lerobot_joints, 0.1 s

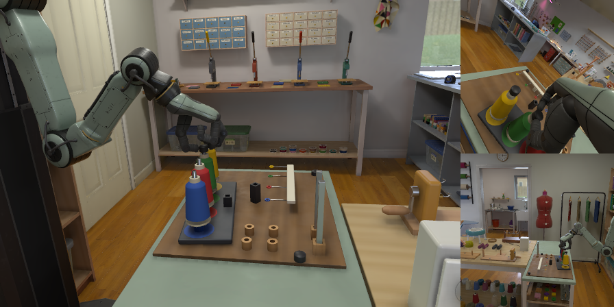R joints 4 5 129 21 -99 -24, 529 57 1020, 4 2 -100, 87 49 5, 12, tips 22 34 128, 24 76 130, 8 53 78, -13 51 69. Torso joints 722. Camera 846 -699 1282, -30 90 -31, 95 30 -4
{"j1.pos": 4.4, "j2.pos": 4.6, "j3.pos": 129.4, "j4.pos": 21.2, "j5.pos": -98.6, "j6.pos": -24.0, "grip.pos": 10, "thumb_x.pos": 22.3, "thumb_y.pos": 33.6, "thumb_z.pos": 128.5, "index_x.pos": 23.7, "index_y.pos": 76.1, "index_z.pos": 129.9, "middle_x.pos": 8.2, "middle_y.pos": 53.0, "middle_z.pos": 78.2, "ring_x.pos": -13.3, "ring_y.pos": 51.0, "ring_z.pos": 69.4, "t1.pos": 721.9}

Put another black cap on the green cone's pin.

{"j1.pos": 4.4, "j2.pos": 4.6, "j3.pos": 129.4, "j4.pos": 21.2, "j5.pos": -98.6, "j6.pos": -24.0, "grip.pos": 16, "thumb_x.pos": 22.3, "thumb_y.pos": 29.8, "thumb_z.pos": 128.6, "index_x.pos": 22.7, "index_y.pos": 81.2, "index_z.pos": 129.4, "middle_x.pos": 8.2, "middle_y.pos": 52.5, "middle_z.pos": 84.3, "ring_x.pos": -13.3, "ring_y.pos": 49.5, "ring_z.pos": 74.9, "t1.pos": 721.9}
